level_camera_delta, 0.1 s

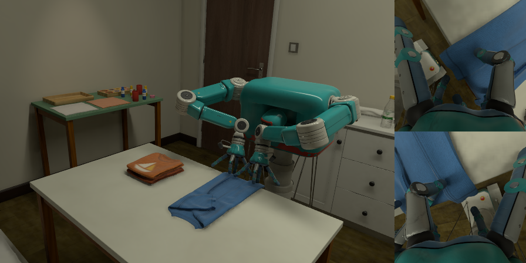R 180 644 1297, -18 89 -41, 36 45 82, 64, tips 0 -39 123, 96 0 108, 0 39 123, -90 0 114. L 271 643 1209, -18 89 -41, -36 -45 -81, 64, tips 0 39 123, 95 0 110, 0 -39 123, -92 0 112. Base. Camera 655, 1 33 94, 100 -3 0

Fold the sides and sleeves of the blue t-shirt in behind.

R503504500495500503501t500501500i501500500m500500500r496500497 L505504503495500502501t500500500i502500498m500500500r496500496 B500500500
